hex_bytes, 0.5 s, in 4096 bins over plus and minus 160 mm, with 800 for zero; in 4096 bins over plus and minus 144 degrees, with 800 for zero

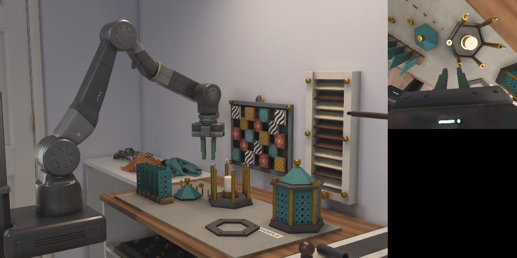R 48 310 1696, 0 100 0, 96 0 -26, 22. Base. Camera 1325, 0 12 99, 100 1 0

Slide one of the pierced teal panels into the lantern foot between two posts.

7CC29183F801805987CC6800800800
